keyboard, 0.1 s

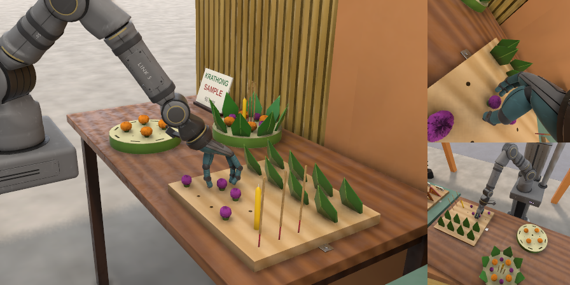R 20 485 988, 7 98 -16, 92 0 40, 46, tips 13 10 104, 18 68 105, 4 68 106. Base. Camera 507, 0 36 93, 100 0 0

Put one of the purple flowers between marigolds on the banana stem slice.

> x9 thumb 0 2 0 index 0 -2 0 middle 0 -2 0
